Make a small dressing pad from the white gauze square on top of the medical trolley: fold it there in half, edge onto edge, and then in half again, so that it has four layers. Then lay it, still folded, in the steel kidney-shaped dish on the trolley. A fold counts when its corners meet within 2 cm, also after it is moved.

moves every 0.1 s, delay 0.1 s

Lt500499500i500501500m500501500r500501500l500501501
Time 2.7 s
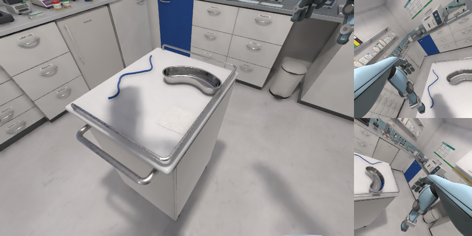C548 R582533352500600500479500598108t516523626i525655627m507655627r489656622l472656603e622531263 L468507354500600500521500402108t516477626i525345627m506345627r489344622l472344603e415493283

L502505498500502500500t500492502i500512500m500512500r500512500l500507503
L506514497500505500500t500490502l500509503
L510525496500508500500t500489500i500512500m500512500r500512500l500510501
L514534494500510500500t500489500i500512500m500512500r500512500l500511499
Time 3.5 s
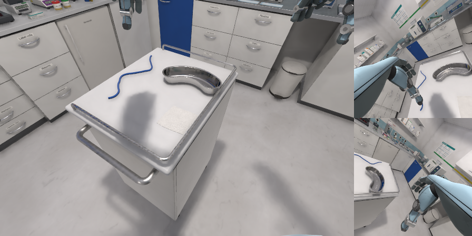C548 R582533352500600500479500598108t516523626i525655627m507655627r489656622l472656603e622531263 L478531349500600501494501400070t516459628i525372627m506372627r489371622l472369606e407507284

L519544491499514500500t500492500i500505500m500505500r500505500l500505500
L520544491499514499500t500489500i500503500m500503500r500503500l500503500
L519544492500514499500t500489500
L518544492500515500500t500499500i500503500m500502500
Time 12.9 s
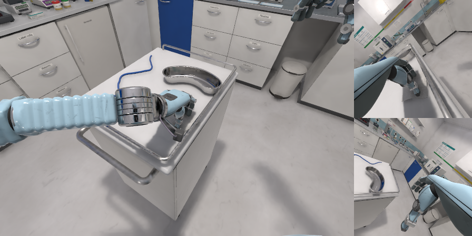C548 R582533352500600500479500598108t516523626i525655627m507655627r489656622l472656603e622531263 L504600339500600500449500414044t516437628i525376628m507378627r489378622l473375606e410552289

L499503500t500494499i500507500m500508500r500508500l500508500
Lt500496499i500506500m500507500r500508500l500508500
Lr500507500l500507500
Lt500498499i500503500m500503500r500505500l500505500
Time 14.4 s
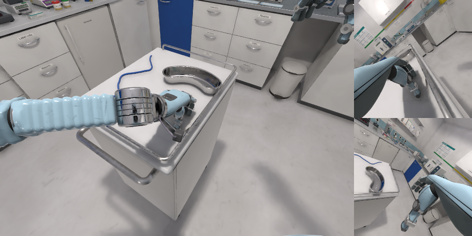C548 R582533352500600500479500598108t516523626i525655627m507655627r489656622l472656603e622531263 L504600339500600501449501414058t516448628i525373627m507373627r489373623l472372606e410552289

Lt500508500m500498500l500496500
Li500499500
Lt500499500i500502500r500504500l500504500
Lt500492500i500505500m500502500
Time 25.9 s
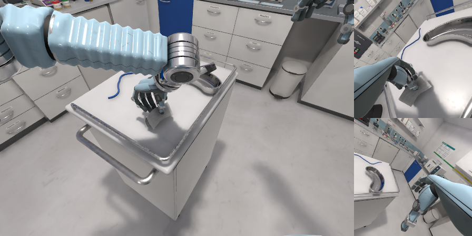C548 R582533352500600500479500598108t516523626i525655627m507655627r489656622l472656603e622531263 L486591343510597476556475421000t516424627i525408628m507407628r489410622l472407606e431519301

L497499497495517498500
L497499497495517497500
L497499498494517497500
L497499498494517497500
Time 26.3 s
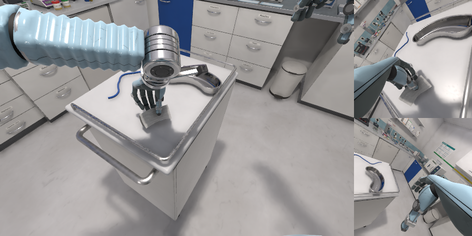C548 R582533352500600500479500598108t516523626i525655627m507655627r489656622l472656603e622531263 L485590341505594466532466411000t516424627i525408628m507407628r489410622l472407606e423519298

L497499497495517498500
L497498497495517498500
L498498497494517497500
L498499497494517497500
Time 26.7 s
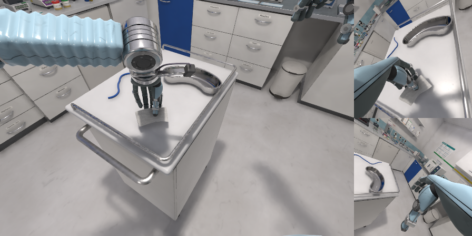C548 R582533352500600500479500598108t516523626i525655627m507655627r489656622l472656603e622531263 L483590340498591458507458409000t516424627i525408628m507407628r489410622l472407606e416520295

L497499497495517498500
L498499497495515498500
L498500497496512498500
L499500498498507498500
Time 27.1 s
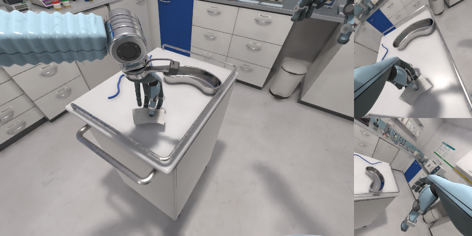C548 R582533352500600500479500598108t516523626i525655627m507655627r489656622l472656603e622531263 L482589338490587452485451414000t516424627i525408628m507407628r489410622l472407606e412522293

hold
hold
hold
hold
L501507506499500501500
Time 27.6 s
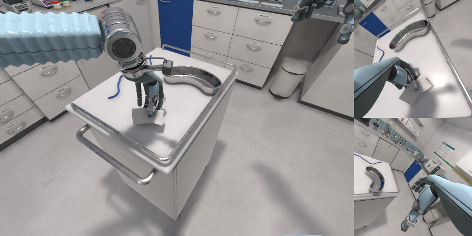C548 R582533352500600500479500598108t516523626i525655627m507655627r489656622l472656603e622531263 L482589338490587452481451415000t516424627i525408628m507407628r489410622l472407606e412522292

L503513513499501501500
L504515517501501500500
L504512520503500500500
L505509521504500500500
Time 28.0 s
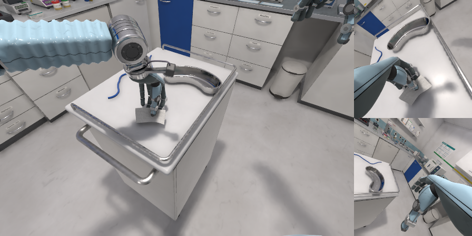C548 R582533352500600500479500598108t516523626i525655627m507655627r489656622l472656603e622531263 L483595345488587452480451415000t516424627i525408628m507407628r489410622l472407606e416526295

L505507521505500499500
L504505520506500498500
L503503516506500498500
L502501509
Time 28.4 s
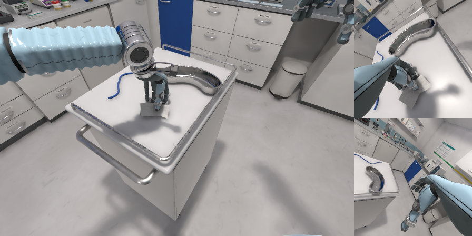C548 R582533352500600500479500598108t516523626i525655627m507655627r489656622l472656603e622531263 L485598354490591459479457412000t516424627i525408628m507407628r489410622l472407606e419529297

L501500503
hold
hold
Rt500505500i500494500m500494500r500494500l500497503 L500499500502500500500t500490497i499505499
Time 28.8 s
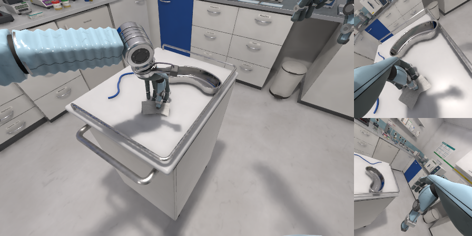C548 R582533352500600500479500598108t516523626i525655627m507655627r489656622l472656603e622531263 L486598355490591460479458411000t516424627i525408628m507407628r489410622l472407606e419529297

Rt500509502i500488500m500488500r500488500l501491503 L500498501503500500500t500495499i500498500m500498500r499494501l499494501
Rt500511501i500488500m500488500r500488500 L500497501503500499500t500507500i501485500m500485500r499484501l499485502
R498500500t500511500i500488500m500488500r500488500l500488500 L500496502503500499500t500513500i500477499m500482499r500479501l500480502
R490504500500496500500t500513500i500488500m500488500r500488500l499489499 L500497502504499499500t500515500i500478499m499484499l499480499
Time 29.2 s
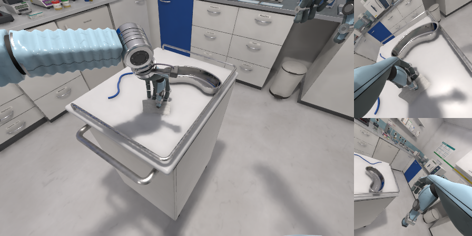C548 R581533352500600500479500598091t516534628i525642627m506642627r489642622l473645607e622531263 L486597356491593464479463410016t516428627i526395628m507395628r488396623l471394608e418529297

R481510501500492500500t500509500i500488500m500488500r500488500l499489499 L501497502504499499500t500508500i499487499m500488499r500488499l501488499
R471516502500488500500i500488500m500488500r500488500l500489500 L500497502503500499500t500506501m500493500r500492499l501492498
R463519502500484500500t500505498i500489500m500489500r500489500l500489500 L500497502503500499500t500503501i499499500
R458521502500482500500t500507500i500495500m500495500r500495500l500495500 L500498502t500506499
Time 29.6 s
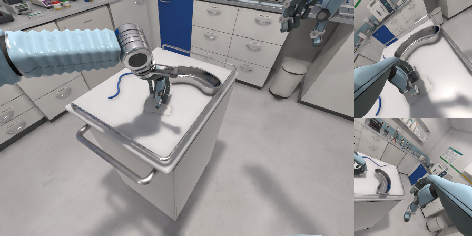C548 R570539353500600500462500593067t516543628i525626627m506627627r489627622l472630606e622530265 L486595357493595469479468408041t516440630i525383627m507383627r489383623l472380606e417529296

R456522502501482501500t500512500i500496500m500496500r500496500l500496500 L500498501502500500500t501499497
R455523502501482501500t500502500m500499500 L500495501505500499500e497495498
R456522502500482501500t500507501i500492500m500495500 L500490501508500498500t500497499
R460520503500483501500t500502500i500499500m500499500e493496519 L496481500511501497500
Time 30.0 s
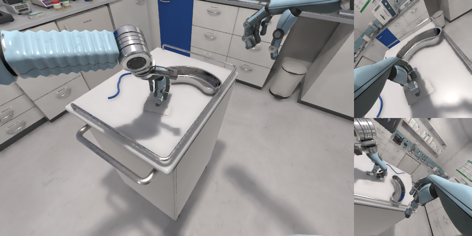C548 R551550354500600499439501579056t516550628i525622627m506623627r489623622l472626606e619522269 L486593358494597476479475406039t517439627i525383627m507383627r489382622l472380606e415528295

R463519503501484501500t500510500i500495500m500497500e492524530 L493475498513502497500
R460520503501484501500t500503499i500503500m500501500 L485471496514504496500t500501500
R457522503500483501500t500501500i500501500m500499500 L474468492514505496500
R454522502500482500500t500499500i500503500m500501500 L462472489510508497500
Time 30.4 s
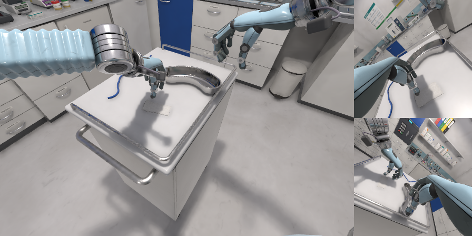C548 R534558355500600499421500561048t516556628i525620627m506621627r489623622l472626606e614535283 L480581358499600497473497404039t516438627i525383627m507383627r489382622l472380606e403525286

R455522502501481500500i500502500 L455482488504512499500
R458522503501482501500 L451489489500515500500e465484456
R460521503500482501500 L449492489499514500500
R464519502500482500500 L447491489499513499500
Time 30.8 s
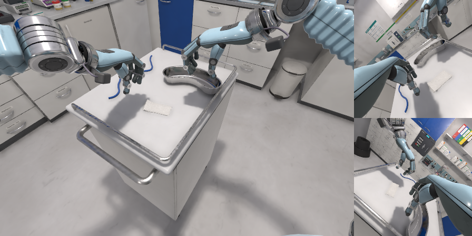C548 R515569357499600500407500537050t516556628i525622627m506622627r489623622l472626606e602548298 L460576353499600501454500411039t516439627i525383627m507383627r489382622l472380606e388520268

R468517501500482500500 L446493488499513499500
R466518500501487500500 L447491489500513500500
R461523500501493500500 L450491490500512500500
R458526500 L457493491499510500500
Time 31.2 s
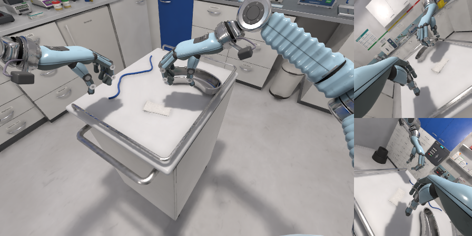C548 R499578357500600500402500517050t516556628i525622627m506622627r489623622l472626606e589555308 L437572348500600501438501421039t516439627i525383627m507383627r489382622l472380606e381520253

R459527499 L466495493499508500500
R466523498 L479496495500506500500
R475518498 L492498498
R485511498
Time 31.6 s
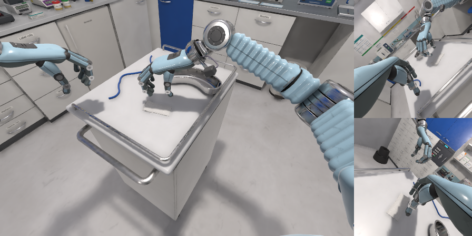C548 R484588357500600500401500517050t516556628i525622627m506622627r489623622l472626606e580561311 L427571346500600501432501427039t516439627i525383627m507383627r489382622l472380606e379522249

L501500500
hold
hold
hold
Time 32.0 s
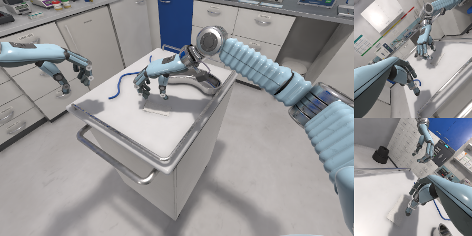C548 R483589357500600500402500517050t516556628i525622627m506622627r489623622l472626606e579562312 L427571346500600501432500427039t516439627i525383627m507383627r489382622l472380606e379522249

R501506501500503500500
R503517503500508501500
R503522503500509501500
R502521501 L501500500
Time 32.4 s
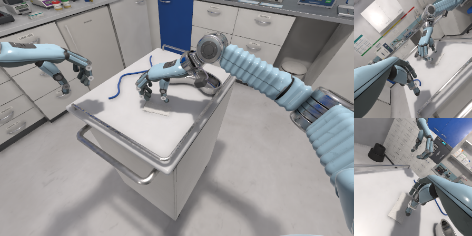C548 R483595358499600500403499526050t516556628i525622627m506622627r489623622l472626606e580565309 L427571346500600501432500427039t516439627i525383627m507383627r489382622l472380606e379522249

R500515500
R500509500
R500504500
R500502499
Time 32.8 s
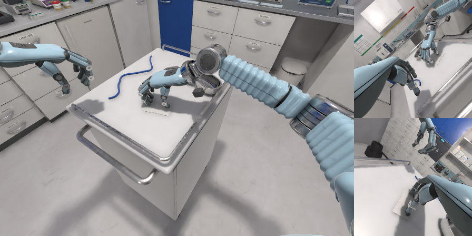C548 R483600358499600500404499527050t516556628i525622627m506622627r489623622l472626606e580567308 L427571346500600501432500427039t516439627i525383627m507383627r489382622l472380606e379522249

R500502499
R500503500
R500503500
Rt500500499
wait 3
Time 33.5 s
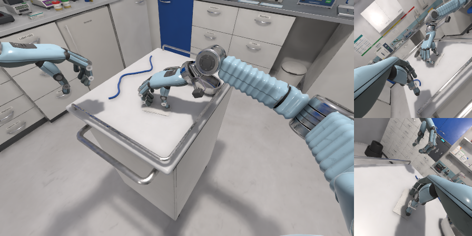C548 R483600358499600500404499527048t516557627i525622627m506622627r489623622l472626606e580567308 L427571346500600501432500427039t516439627i525383627m507383627r489382622l472380606e379522249

hold
Rt500503499i500496500m500496500r500496500l500497500
Rt500505499i500495500m500495500r500490500l500490500
Rt500505499i500495500m500495500r500495500l500495500
Rt500505499i500495500m500495500r500495500l500495500
Ri500495501m500495500r500497500l500497500
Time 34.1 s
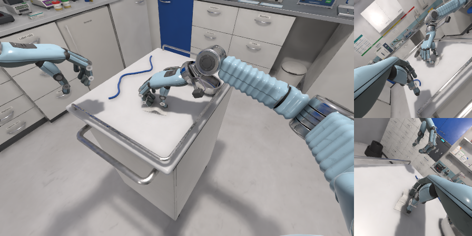C548 R483600358499600500404499527038t516564627i525618627m506617627r489616622l472619606e580568308 L427571346500600501432500427039t516439627i525383627m507383627r489382622l472380606e379522249

Ri500495501
Rt500503500i500498500m500499500r500495500l500496500
Rt500510498i499494499m500497499r500496500l500496500
Rt500514498i499492499m500496499r500496500
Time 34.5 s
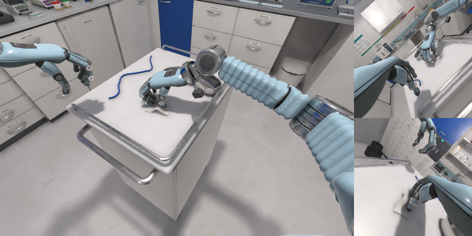C548 R483600358499600500404499527030t517568626i525614627m506613627r489612622l472615606e580568308 L427571346500600501432500427039t516439627i525383627m507383627r489382622l472380606e379522249

Rt500509499i499494500l500497500
Rt500502501m500498500r500497500l500497500
Rt500497502i500500501r500497500l500497500
R501502499t500496502i501501501
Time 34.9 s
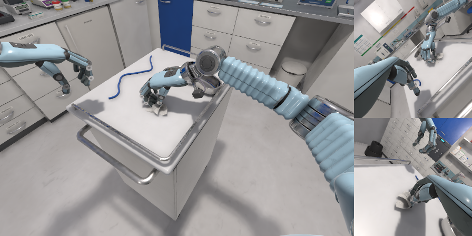C548 R483600358499600500404499527015t516578626i524609626m506609626r489608622l472611606e580568308 L427571346500600501432500427039t516439627i525383627m507383627r489382622l472380606e379522249

hold
R500503500t500500499i501497501m500496501r500495500l500495500
Ri500497500
Ri500498500
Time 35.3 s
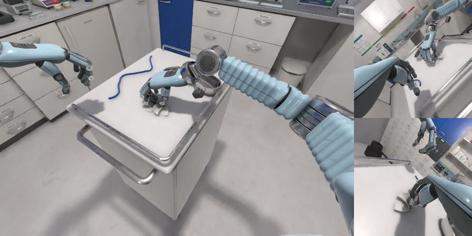C548 R483600358499600500404499527016t516576626i525608627m506607627r489604623l472607606e580568308 L427571346500600501432500427039t516439627i525383627m507383627r489382622l472380606e379522249

R501503499m500499500
hold
hold
R500498500t500499500
R501496500t500495502i500503500m500504500r500505500l500505500
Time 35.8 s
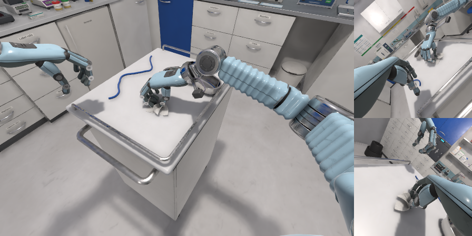C548 R483600358499600500404499527014t516576626i525607627m506606627r489602623l472605606e580567308 L427571346500600501432500427039t516439627i525383627m507383627r489382622l472380606e379522249

R501493500t500491502i500508500m500510500r500513500l500512500
R500491499t500488501i500511500m500513500r500517500l501514500
R500490499t500490500i500509500l501512499
R500491500500500499500t499489500l500508500
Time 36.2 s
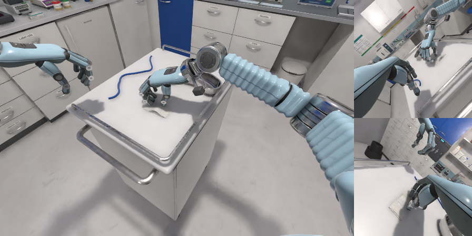C548 R483597358499600500404499527033t516566627i525616627m506616627r489616623l472617607e580566309 L427571346500600501432500427039t516439627i525383627m507383627r489382622l472380606e379522249

R500491500l500504500
R500491500t500496499
R500491500t501502498
R500493500
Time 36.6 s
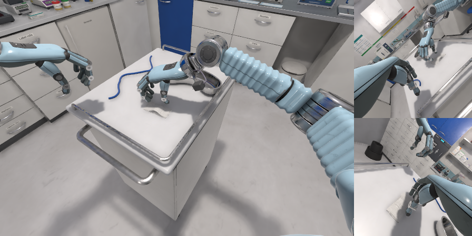C548 R483593358500600500404500527046t516557628i525619627m506619627r489619623l472622606e580564310 L427571346500600501432500427039t516439627i525383627m507383627r489382622l472380606e379522249

R500496500
hold
hold
hold
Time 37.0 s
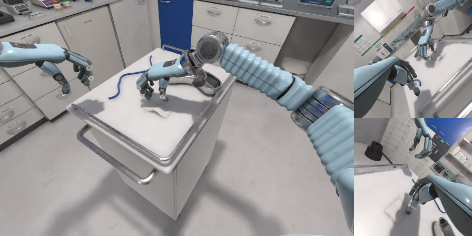C548 R483592358500600500404500527044t516559627i525619627m506619627r489619623l473622606e580563310 L427571346500600501432500427039t516439627i525383627m507383627r489382622l472380606e379522249

R501501500500502500500
R502504501500507500500
R503506501500512500500
R504507501500515500500
R504506501500516501500
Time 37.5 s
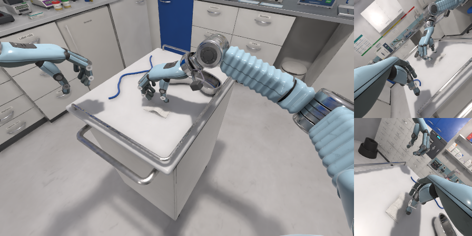C548 R484594358500600500408500539044t516559627i525619627m506619627r489619623l473622606e582565308 L427571346500600501432500427039t516439627i525383627m507383627r489382622l472380606e379522249

R504506502500516500500
R503508502500513500500
R502511501500507500500
R501510500501503500500
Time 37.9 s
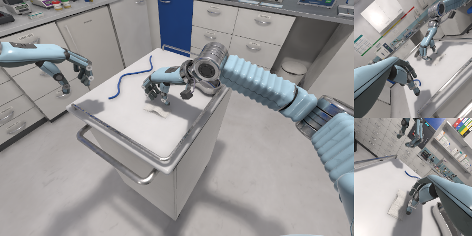C548 R486597359500600500418500558044t516559627i525619627m506619627r489619623l473622606e583568306 L427571346500600501432500427039t516439627i525383627m507383627r489382622l472380606e379522249

R500506500
R500504499500500500500
hold
R500502500
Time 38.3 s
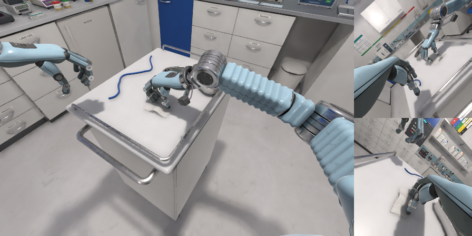C548 R486600359500600500419500559044t516559627i525619627m506619627r489619623l473622606e583569306 L427571346500600501432500427039t516439627i525383627m507383627r489382622l472380606e379522249

hold
hold
R501502500
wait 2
Rt500505499i500495500m500495500r500495500l500495500
hold
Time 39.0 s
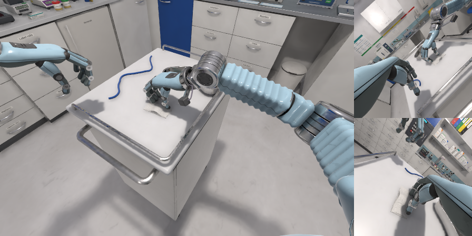C548 R486600359500600500419500559042t516560627i525618627m506618627r489619623l473622606e583569306 L427571346500600501432500427039t516439627i525383627m507383627r489382622l472380606e379522249

Rt500505499i500495500m500495500r500495500
Rt500501500i500500501m501500500r500494500l500494500
Rt500508499i499494500m500497499r500494500l500494500
Rt501515498i499489499m500494499
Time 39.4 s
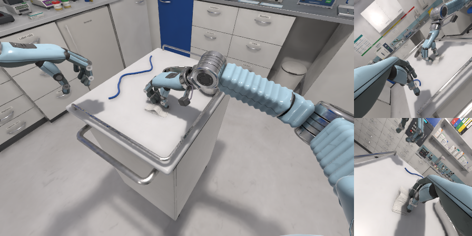C548 R486600360499600500419499559033t516565627i525614627m507614627r489611623l472614606e583569306 L427571346500600501432500427039t516439627i525383627m507383627r489382622l472380606e379522249

Rt501518497i499488498l500497500
Ri500491499m500494500r500496500l500496500
Rt500503500i500497500r500495500l500495500
R500501499t499497502i500500501r500495500l500495500
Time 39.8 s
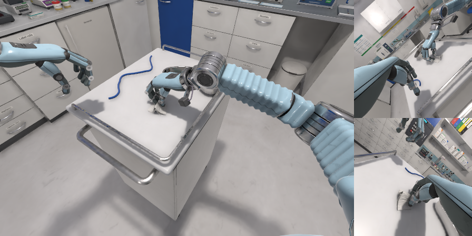C548 R486600359500600500419499559005t517583624i524602625m506607626r489606623l472609606e583570305 L427571346500600501432500427039t516439627i525383627m507383627r489382622l472380606e379522249

Rt499494501i500502501r500496500l500496500
Rt499493500
R500503500t500498500i501498501m500496501r500494500l500494500
Rt500498501i501498501l500495500
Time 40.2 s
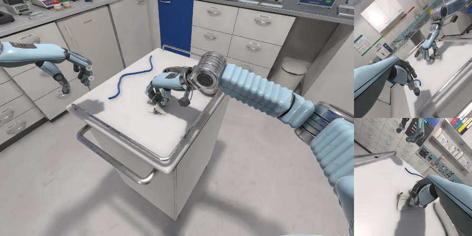C548 R486600359499600500419499559010t516578625i524603626m507605627r489602623l472604606e583570305 L427571346500600501432500427039t516439627i525383627m507383627r489382622l472380606e379522249

hold
R501503500m500499500
hold
R500500500t500495502i500504501m500504501r500504501l500503502
R501499500t499479504i501520503m500519502r500521503l499521506
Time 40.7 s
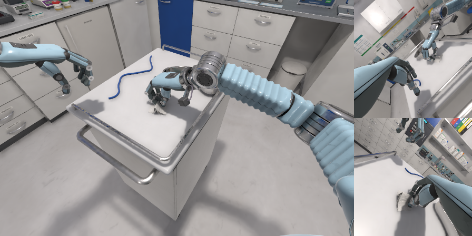C548 R486600360500600500419500559009t516577626i525602627m506603627r489598623l472601607e583569306 L427571346500600501432500427039t516439627i525383627m507383627r489382622l472380606e379522249

R501498500t500465503i500534503m500530503r500532503l497536504
R501497499t500463500i499531500m500533500r500535500l498541498
R501497499t501470497i499532496m500522499r500523498l501527494
R500496500t500483496i499521495m500515497r500517497l503513495
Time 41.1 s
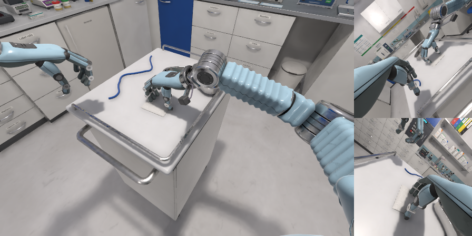C548 R486599359500600500419500559084t516538628i525638629m507638629r489636625l470645609e583569306 L427571346500600501432500427039t516439627i525383627m507383627r489382622l472380606e379522249

R499496499500499500500t500494498i500509498r500510497
R499497498500496500500i500498500l501502499
R499498498500494500500t500502500
R498498498500494500500r500501500
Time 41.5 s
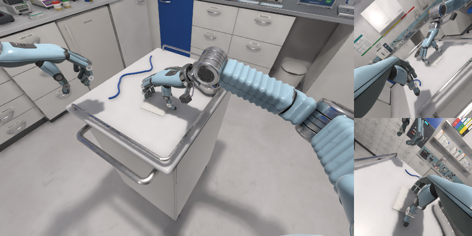C548 R485598359500600500416500555097t516532626i525646627m507645627r489646622l472649606e583568306 L427571346500600501432500427039t516439627i525383627m507383627r489382622l472380606e379522249

R498497498500494500500
R498497498500493500500
R499498498500493500500
R499498497500494500500t500499500
